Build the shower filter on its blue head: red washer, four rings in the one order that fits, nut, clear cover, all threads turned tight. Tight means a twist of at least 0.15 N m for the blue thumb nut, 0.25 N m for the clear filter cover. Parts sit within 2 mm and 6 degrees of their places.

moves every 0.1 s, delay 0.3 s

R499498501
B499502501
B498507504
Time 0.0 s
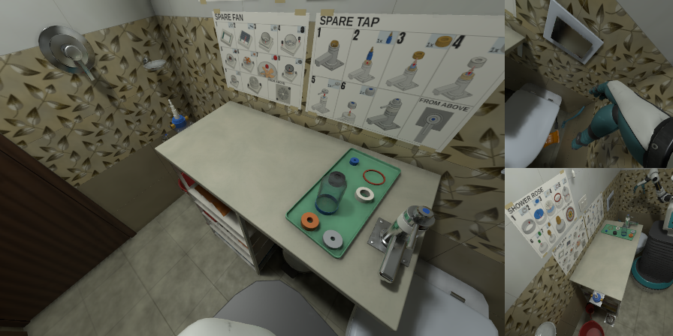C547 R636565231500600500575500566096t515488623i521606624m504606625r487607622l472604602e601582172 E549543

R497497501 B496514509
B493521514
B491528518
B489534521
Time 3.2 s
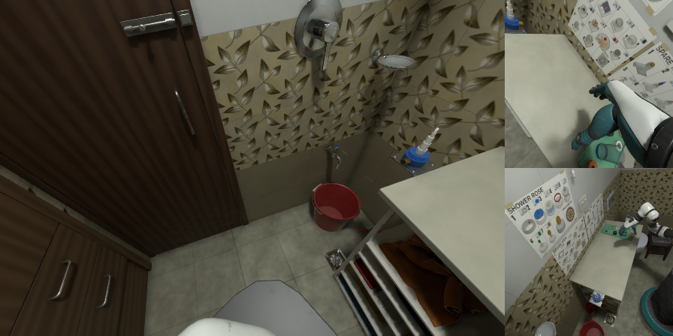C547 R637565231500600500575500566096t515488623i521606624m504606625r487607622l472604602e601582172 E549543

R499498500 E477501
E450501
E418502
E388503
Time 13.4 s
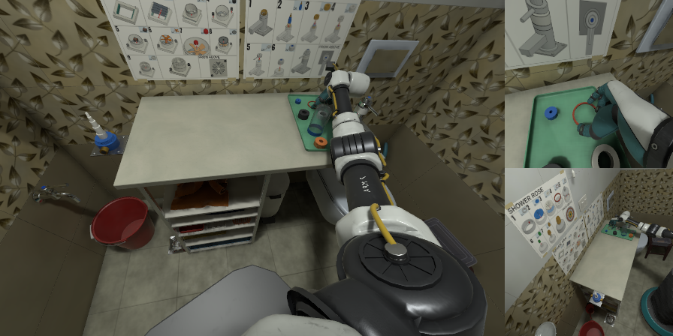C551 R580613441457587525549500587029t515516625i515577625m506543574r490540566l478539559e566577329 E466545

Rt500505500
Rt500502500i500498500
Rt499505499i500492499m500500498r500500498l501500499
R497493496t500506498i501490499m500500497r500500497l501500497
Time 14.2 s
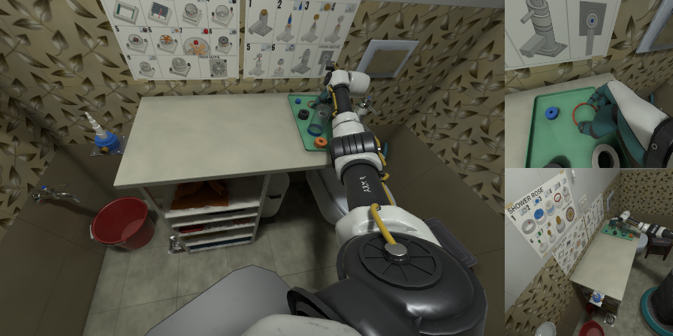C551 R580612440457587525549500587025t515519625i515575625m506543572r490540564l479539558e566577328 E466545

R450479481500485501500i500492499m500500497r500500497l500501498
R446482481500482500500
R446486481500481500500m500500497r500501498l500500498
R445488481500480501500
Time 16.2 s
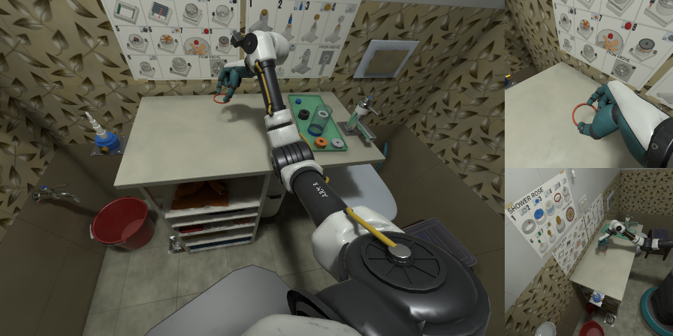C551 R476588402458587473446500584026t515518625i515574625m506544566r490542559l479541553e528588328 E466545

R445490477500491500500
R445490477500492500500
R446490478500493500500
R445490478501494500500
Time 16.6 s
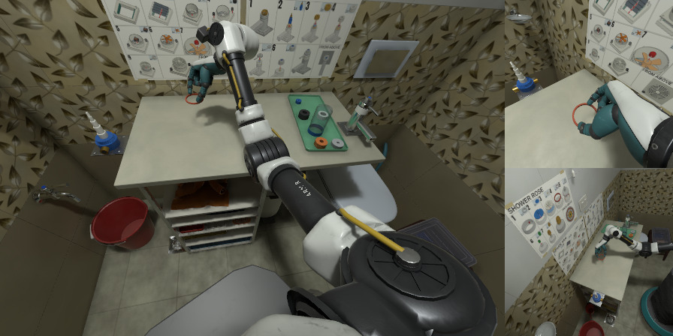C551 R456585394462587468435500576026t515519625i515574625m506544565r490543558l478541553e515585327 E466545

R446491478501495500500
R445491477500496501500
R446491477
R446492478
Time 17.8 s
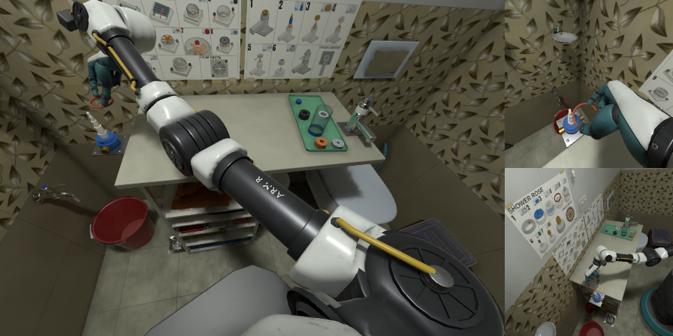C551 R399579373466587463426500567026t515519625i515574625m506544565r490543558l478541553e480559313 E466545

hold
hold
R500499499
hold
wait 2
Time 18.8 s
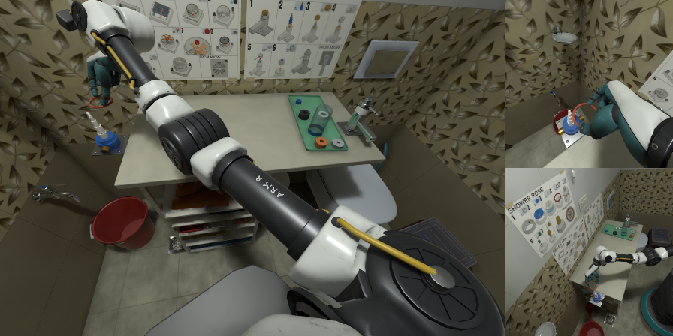C551 R399579372466586463426500567026t515519625i515574625m506544565r490543558l478541553e480559312 E466545

R486525484
R495533493
R500538498
R501536499
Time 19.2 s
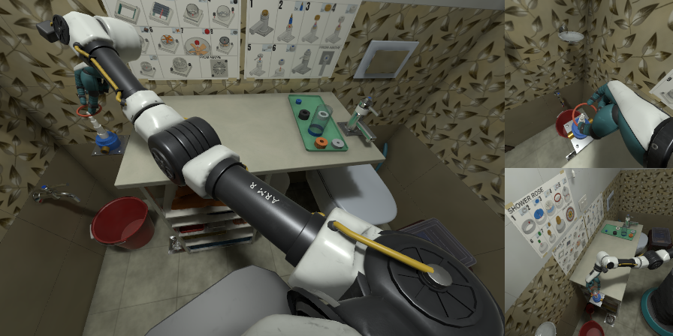C551 R392583366466586463426500567026t515519625i515574625m506544565r490543558l478541553e477561309 E466545

R501530498
R500525498
R500518498
R501512498
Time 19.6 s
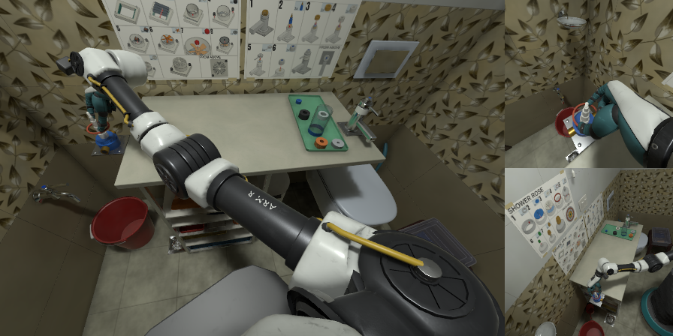C551 R391599365466586463426500567026t515519625i515574625m506544565r490543558l478541553e477570306 E466545

R501506498
hold
hold
hold
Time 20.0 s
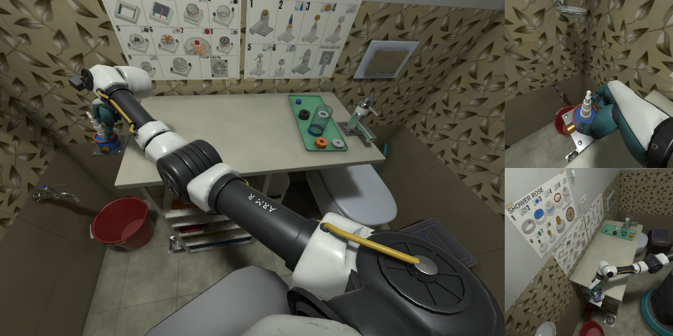C551 R392606365466586463426500567026t515519625i515574625m506544565r490543558l478541553e477571306 E466545

hold
R500497498t500507499i501494499
Rt500501500i500499500m500499503r500500502l500500502
R500496498t500495500i500506500m500499507r500498506l500499504
Rt500493500i500508500m500499508r500499504l501497505
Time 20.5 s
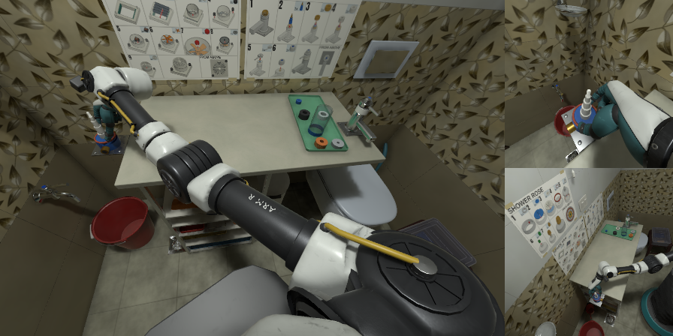C551 R391606366466586463426500567026t515519625i515574625m506544565r490543558l478541553e477572306 E466545

R501497498t500493500m500500506l501498504
Rr500500502
hold
Rr500500502l500500501
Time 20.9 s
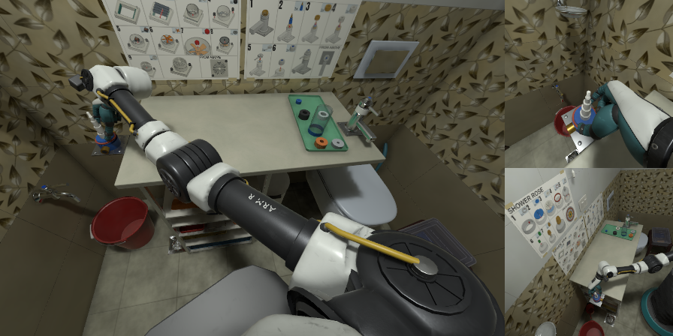C551 R391605366466586463426500567031t515515625i515579625m506543571r490541562l478539556e477571306 E466545

Rr500500502l500501501
R505497500500501499500
R515495503500503499500r500499501
R528493508500506499500
R539492514501509499500
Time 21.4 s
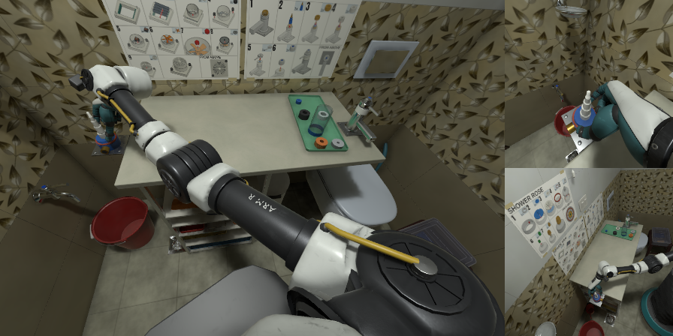C551 R392605366466587463426500567037t515511625i515582625m506543574r490541565l478539559e478572306 E466545

R547490518501512499500
R550491520501513499500
R552492523501513499500
R552493524501513498500
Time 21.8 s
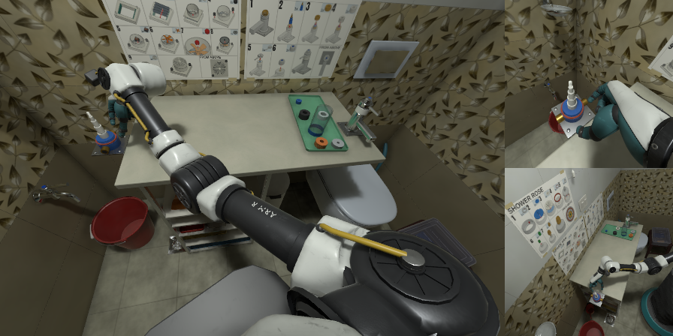C551 R404603371464587467433500574037t515511625i515582625m506543574r490540566l478539559e481581305 E466545

R551494524501513498500
R550495524501514498500
R550496525500514498500
R550496525500514498500
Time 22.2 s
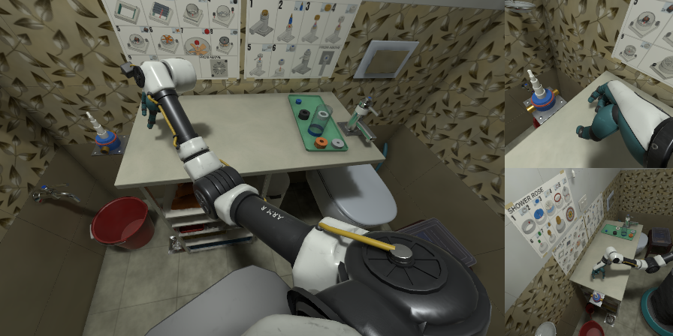C551 R424600381460588476448500586037t515511625i515582625m506543574r490540566l478539559e489592307 E466545

R551497525501514498500t500502500i500498500
R551497525501514498500t500506500i500493500m500500498r500500498l501500499
R551498525501514498500t500501500i500498500m500501500r500500501l501500500
R550499524500513498500t500506500i500494500m500500499r500500499l500500499
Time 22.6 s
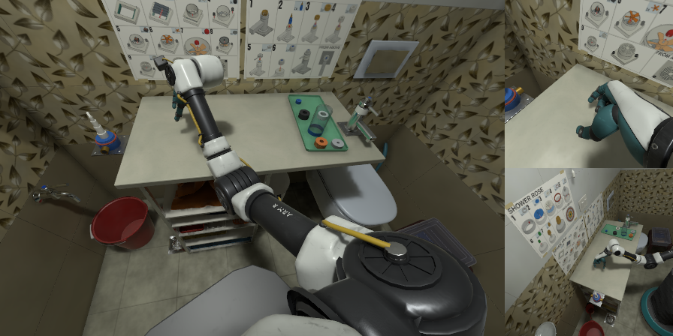C551 R445599392458589484466501594037t515511625i515582625m506543574r490540566l478539559e500596312 E466545

R551499523501513498500t500501500i500501500m500500501r500500501l500500501
R551498523501513498500
R552499522500513497500i500502500m500500501
R552499521500513497500
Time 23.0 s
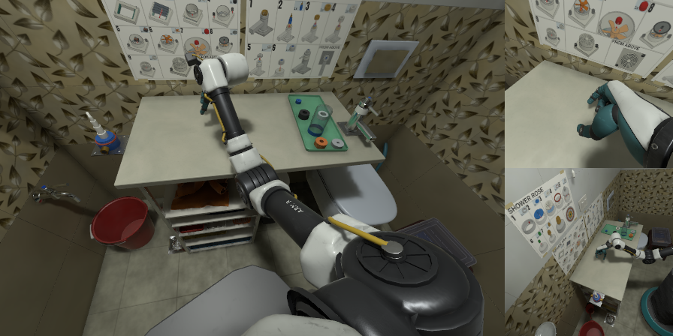C551 R465599403458590493485501599030t515516625i515577625m506544573r490540565l479539559e511599317 E466545

R552499520500512498500
R552499519500512498500
R554499518500512498500
R554499516500511498500
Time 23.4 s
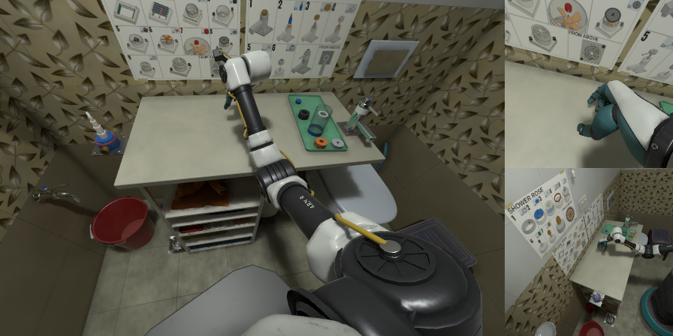C551 R489600413461592502505500600031t515516625i515578625m506544574r490540566l479539560e527598322 E466545

R555499514500511498500
R555498512500510498500
R556498510500510497500
R555497508500509498500
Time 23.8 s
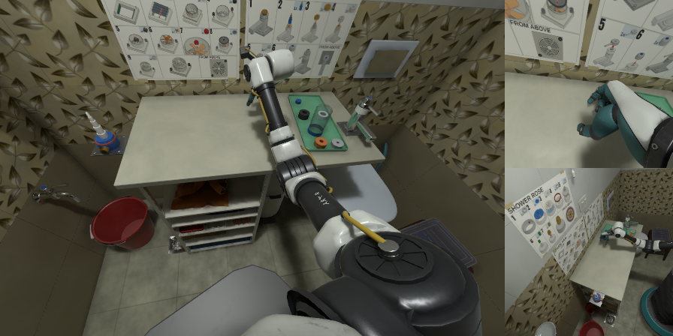C551 R511600421463593507521501598031t515516625i515578625m506544574r490540566l479539560e540596325 E466545

R556497506500509498500
R556497504500509498500
R557497501500508498500
R556497497499507498500
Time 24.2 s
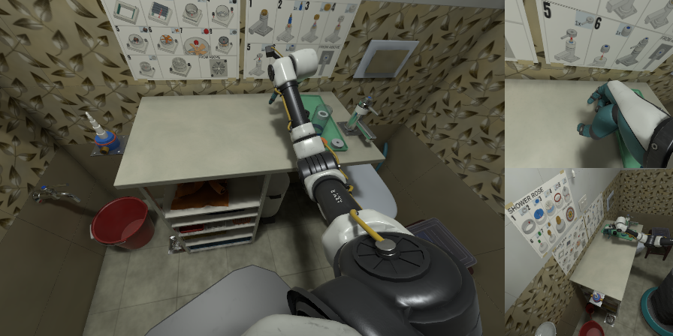C551 R531600425467594511532500595031t515516625i515578625m506544574r490540566l479539560e550593325 E466545

R556496494499507498500
R557496492499507499500
R556496488500506499500
R555497485500505499500
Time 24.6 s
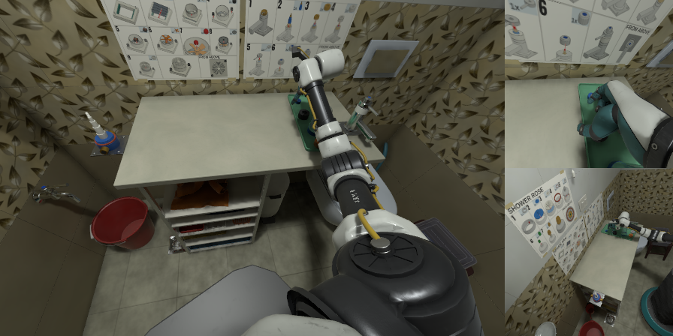C551 R555600426471595513542500591031t515516625i515578625m506544574r490540566l479539560e565589323 E466545

R546498484500503499500
R535500486
R519501489
hold
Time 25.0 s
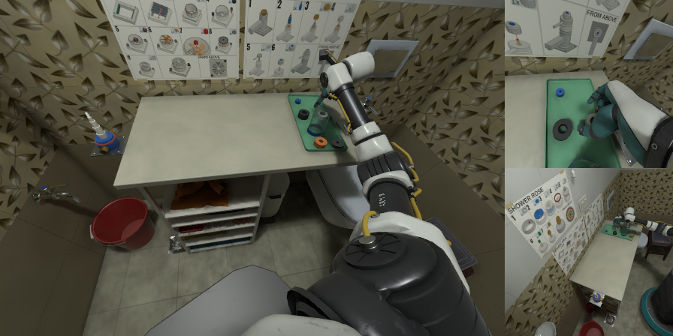C551 R579600421473595515550500587031t515516625i515578625m506544574r490540566l479539560e589579314 E466545

hold
hold
hold
R501504498
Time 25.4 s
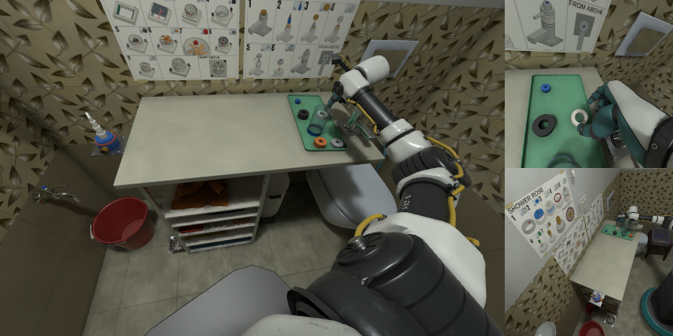C551 R584600419473595515550500587031t515516625i515578625m506544574r490540566l479539560e597571310 E466545

R500511498
R500519498
R499521499
R499519499
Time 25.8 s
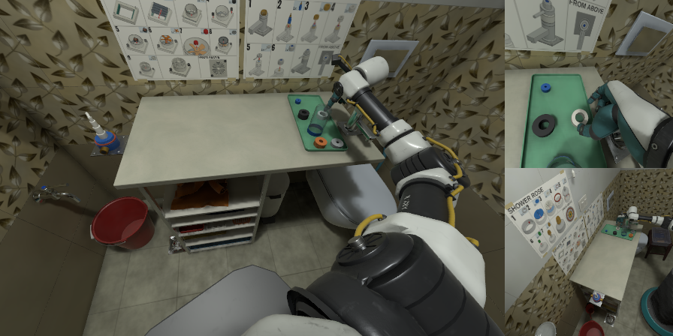C551 R584602419473595515550500587031t515516625i515578625m506544574r490540566l479539560e597572310 E466545

R499514498t500505500i500495500
R500507498
Rt500505500i500495500
R500498498t500505500i500495500
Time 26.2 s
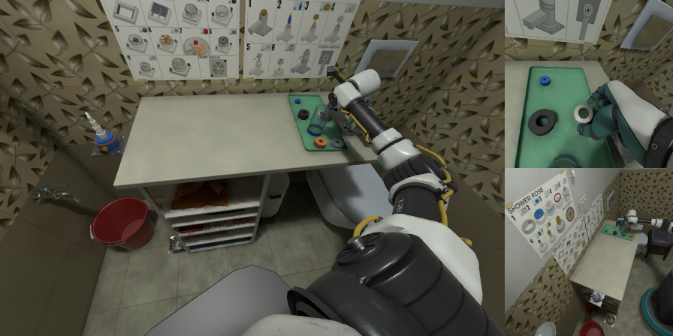C551 R584611419473595515550500587030t515516625i515578625m506544574r490540566l479539560e595577309 E466545

Rt500504499
Rt500510498i501490498m500500497r500500497l500500498
Rt501514497i502486497l501500497
Rm500500497r500500497
R498492499t501515497i502485497m500500497r500500497l501501497
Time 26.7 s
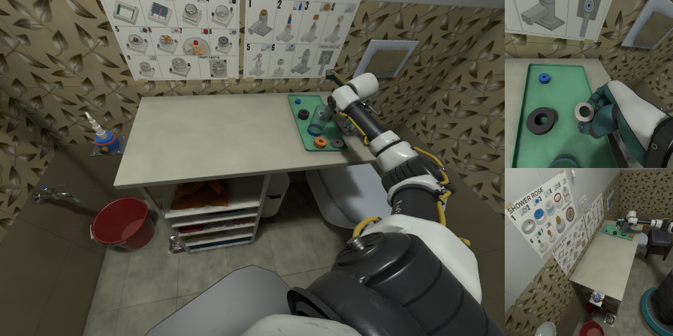C551 R584612419473595515550500587024t515520625i515574626m506544574r490540566l479539560e595578309 E466545

R495481500i501485497m500500497r500500497
R486473503m500500497l500500498
R472470507m500500497r500500497l500500498
R458473511500499500500
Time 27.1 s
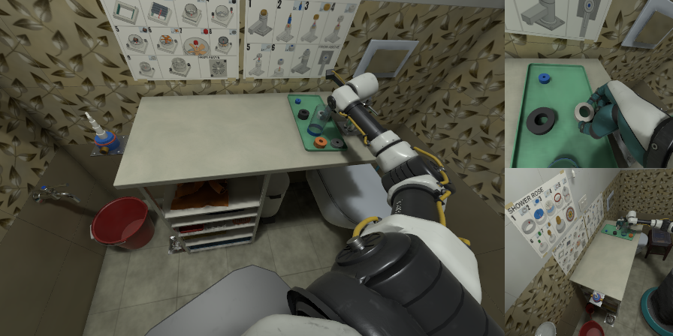C551 R584612419473595515550500587023t515521624i516573625m506544570r490540562l479540556e595578309 E466545

R448476512500497500500m500500497r500501497l500501498
R443481510500494500500
R441484508500490500500m500500497l500501498
R441487504500487500500
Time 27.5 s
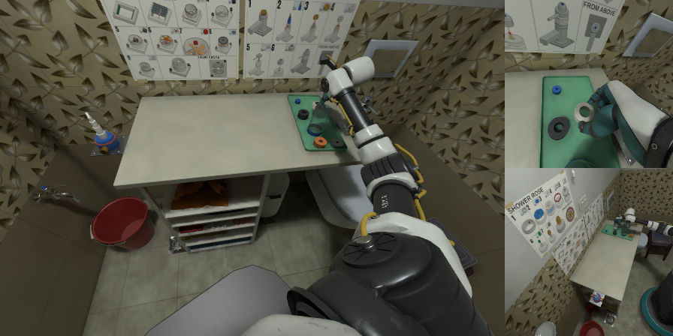C551 R571600423473595515549500587023t515521624i515573625m506544566r490540559l479540554e577585320 E466545

R442489501501486500500m500501498r500501499
R442490498501486500500
R441490496500486500500
R440490493500485500500r499501499l500501499
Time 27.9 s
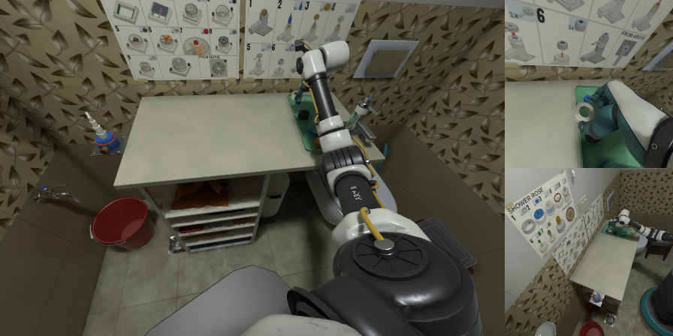C551 R548595426471595511536500593023t515521624i515573625m506544563r490541557l478541552e558587327 E466545

R440491490500484500500
R441491488500484500500
R443491486500485500500
R443491484500485501500
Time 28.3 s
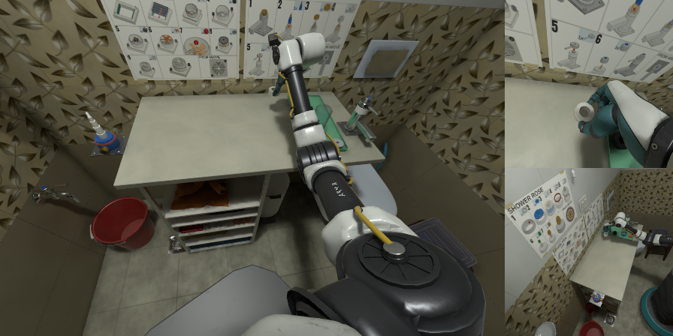C551 R527592425470595506519500598023t515521624i515573625m506545563r490542556l478541551e546587329 E466545

R443491482500484501500
R443491480500484501500
R444491478500484500500
R445491476500485500500
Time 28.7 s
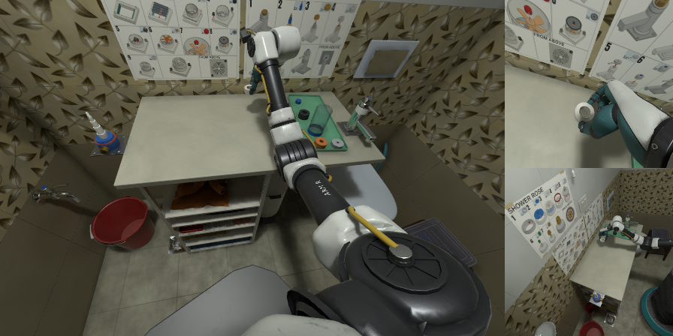C551 R501589419469595498494500600023t515521624i515573625m506545563r490542556l478542551e529587329 E466545

R446491476501485500500
R446491475500485500500
R446491474500485500500
R446491473500486501500
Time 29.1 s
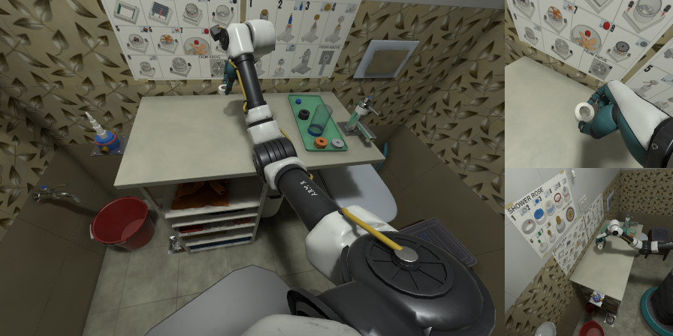C551 R478586410470595491472500596023t515521624i515573625m506545563r490542556l478542551e515585327 E466545

R447492472500487501500
R448491472500487500500
R447492472500487500500
R447492472500487500500
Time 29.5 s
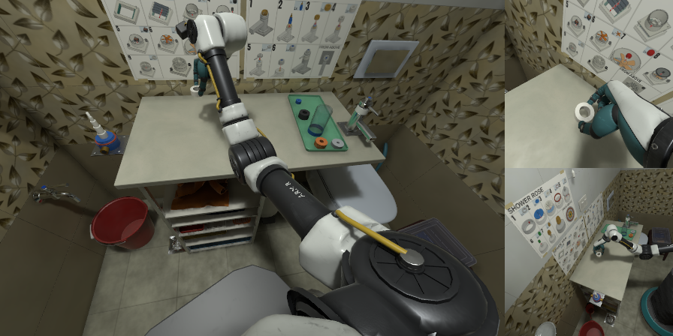C551 R456583400472595486453500588023t515521624i515573625m506545563r490542556l478542551e502582322 E466545

R446493471500488500500
R446492472500489500500
R445493473500490500500
R446494475501491501500
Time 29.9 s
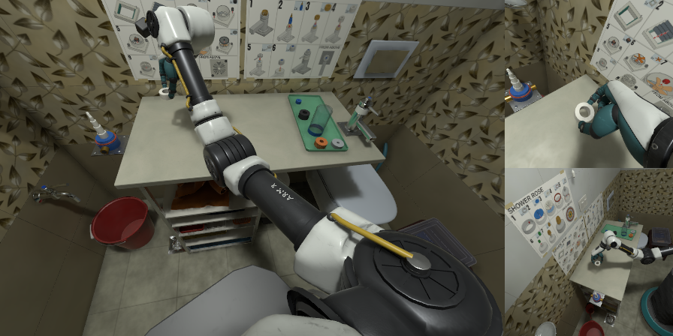C551 R437581390475595481440500580023t515521624i515573625m506545563r490542556l478542551e493577319 E466545

R446495476501493501500
R453496480500496501500
R463497485
R477498492
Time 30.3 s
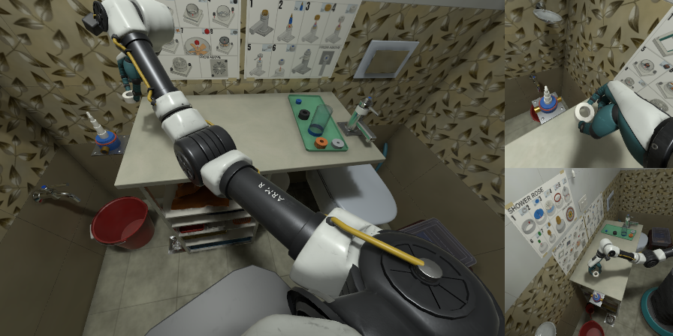C551 R413579378479595478428500569023t515521624i515573625m506545563r490542556l478542551e480564312 E466545

R490498496
hold
hold
hold
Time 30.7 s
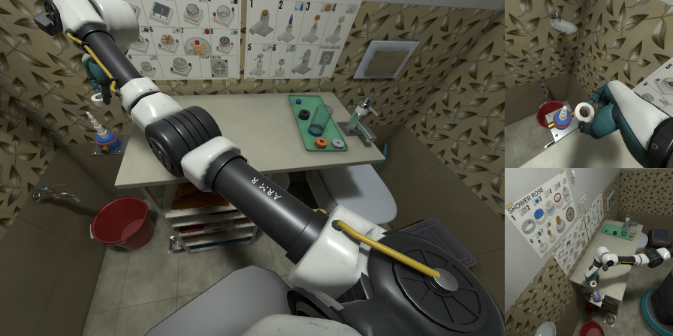C551 R400578374479595477426500567023t515521624i515573625m506545563r490542556l478542551e477555309 E466545

hold
hold
hold
hold
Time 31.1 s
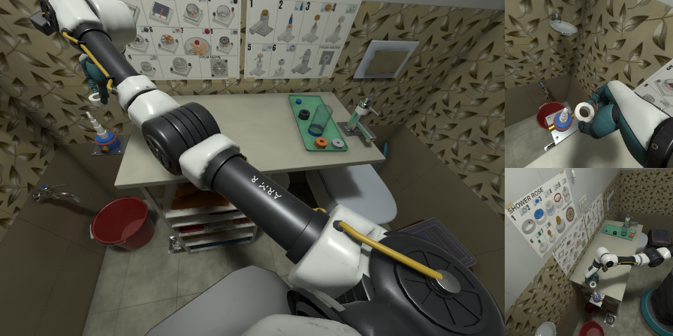C551 R399578374479595477426500567023t515521624i515573625m506545563r490542556l478542551e477554309 E466545

hold
R496499491501500499500
R489500484
R482504478
R481510477
R488522483
R495531492
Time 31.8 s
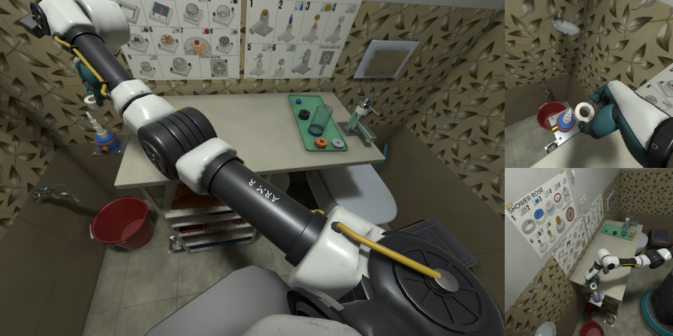C551 R395579369479595478426500567023t515521624i515573625m506545563r490542556l478542551e474556306 E466545

R500536498
R501534499
R501527499
R501519498
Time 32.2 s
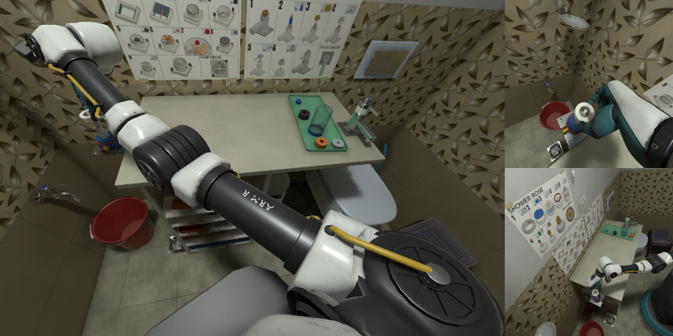C551 R392589366480595477426500567023t515521624i515573625m506545563r490542556l478542551e473561304 E466545

R501514498
R500512498
R500511498
R501509498
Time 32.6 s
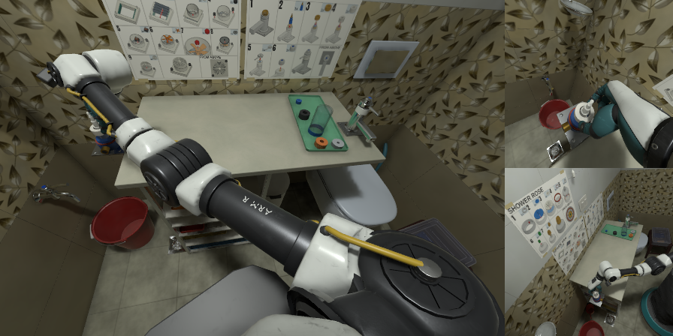C551 R392600366479595477426500567023t515521624i515573625m506545563r490542556l478542551e474568302 E466545

hold
R501501499t499515497r500501500
hold
hold
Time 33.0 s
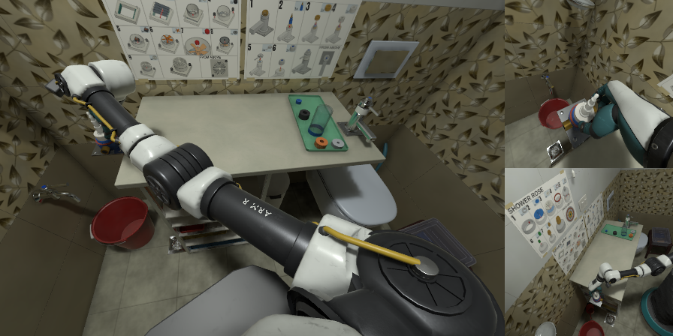C551 R392604366479595478426500567023t515521624i515573625m506545563r490542556l478542551e474570302 E466545

hold
R501500498t500507499i501492499
R501499498t501500500i500500501
Rt500498500i500502500
R500498498t500496500i500504500
Rt499493500i500506499m500499503r500499502l500499501
Rt500494500i500506500m500499507r500500504l501497503
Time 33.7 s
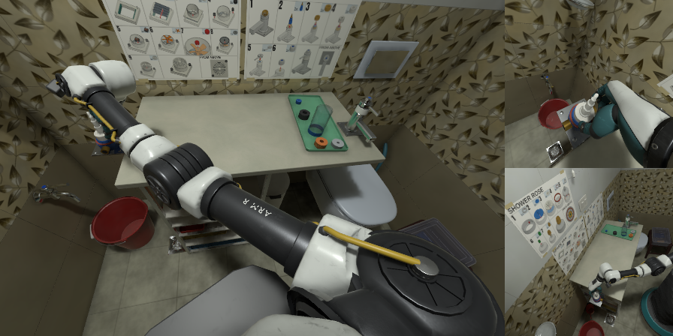C551 R392604366479595478426500567025t515520624i515575626m506545563r490543556l478542551e474570302 E466545

Ri500503500m500499509r500499504l500498504
Rr500497504l501498506
Rm500500505r500497504
R505498502r500498504l501500504
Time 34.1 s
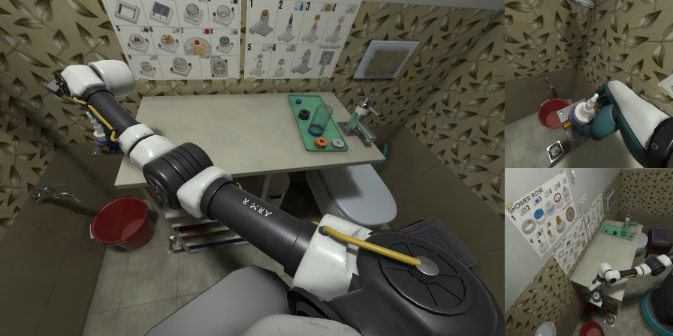C551 R392604366479595477426500567034t515513624i515581626m506543569r490543559l478540553e474570302 E466545

R514497509500501500500r500500502
R526497519499503501500m500500501r500500502l500500502
R537498527499504501500r500500502
R544499531499505501500
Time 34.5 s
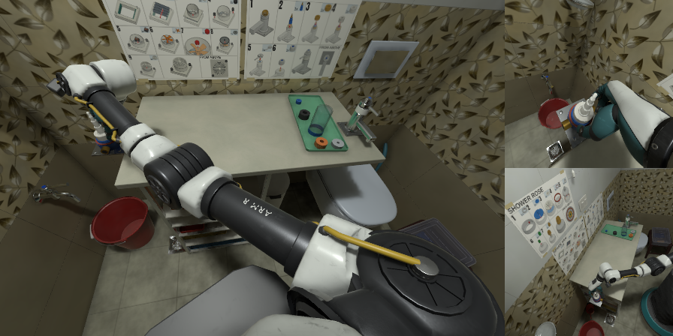C551 R394604367479595478426500568034t515513624i515581626m506543574r490540564l479539558e475571303 E466545

R549501532499505501500r500501501
R551501531498506502500
R552501530498506502500
R552501528498506502500
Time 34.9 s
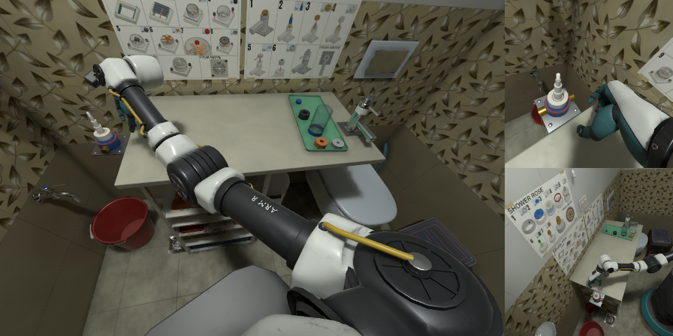C551 R411604380476595478431500572034t515513624i515581626m506543574r490540566l478539560e483578309 E466545

R552501526499506501500
R553501525499507501500t500503500i500497500
R554501524499507502500t500508499i501492499m500500498r500500498l501500499
R554500523499507502500t500504500i500497500m500501500r500499500l501500500
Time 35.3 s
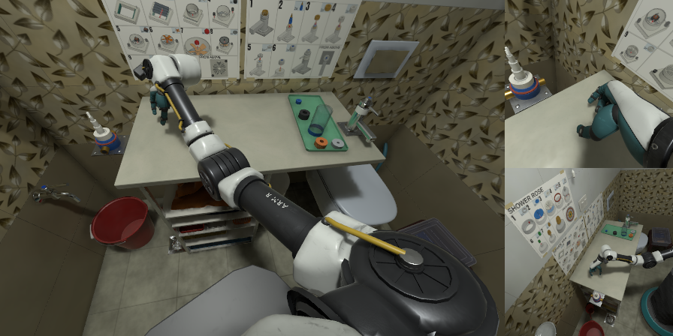C551 R431605392472593478438500578034t515513624i515581626m506543574r490540566l478539560e495585316 E466545

R555500521498507502500t500499500i500501500m500500501r500500501
R556500520498507502500t500497500m500500501
R556499519499506502500t500498500
R557498518499506502500
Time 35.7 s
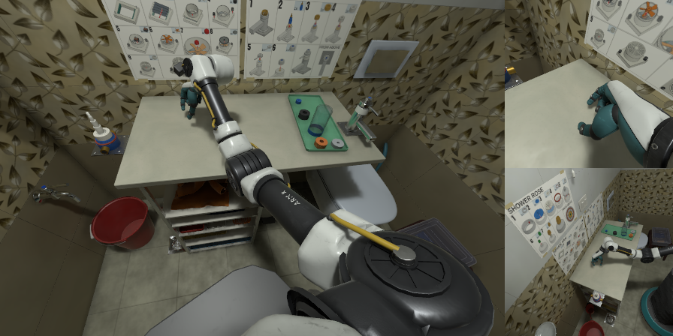C551 R453606402467592479446500584028t515517624i515577625m506544574r490540566l479539559e509590321 E466545

R557498516499507502500
R557498514499507502500
R558497513499506502500
R558496512499506502500
